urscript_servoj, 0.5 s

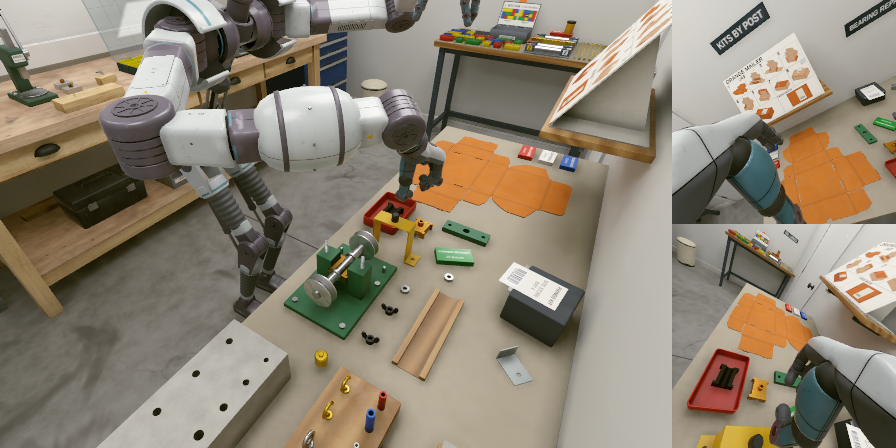R joints 105 59 -82 96 103 -58 -30, 747 -260 159, 0 0 -100, 48 88 0, 19, tips 24 28 133, 26 82 135, 8 54 93. L joints 110 43 -48 115 68 -111 57, 660 164 462, 0 0 -100, -100 0 0, 119, tips 22 14 152, 30 -130 154, 6 -130 154. Torso joints 481. Base. Camera 875 -1007 656, -32 71 -63, 91 42 0
servoj([1.8281, 1.0343, -1.4305, 1.6769, 1.7995, -1.0172, -0.5180]) # right
rq_move(214) # right
set_thumb([0.024, 0.028, 0.133]) # right
set_index([0.026, 0.082, 0.135]) # right
set_middle([0.008, 0.054, 0.093]) # right
servoj([1.9171, 0.7441, -0.8385, 2.0002, 1.1840, -1.9452, 0.9962]) # left
rq_move(0) # left
set_thumb([0.022, 0.014, 0.152]) # left
set_index([0.030, -0.130, 0.154]) # left
set_middle([0.006, -0.130, 0.154]) # left
set_torso([0.481])
set_base([0.000, 0.000, 0.0000])

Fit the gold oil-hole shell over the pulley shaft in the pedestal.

servoj([1.7674, 0.8882, -1.4062, 1.5388, 1.8793, -1.0764, -0.7778]) # right
rq_move(226) # right
set_thumb([0.024, 0.033, 0.133]) # right
set_middle([0.009, 0.054, 0.093]) # right
servoj([1.9152, 0.7442, -0.8385, 2.0006, 1.1842, -1.9441, 0.9972]) # left
set_base([0.000, 0.000, -0.0003])
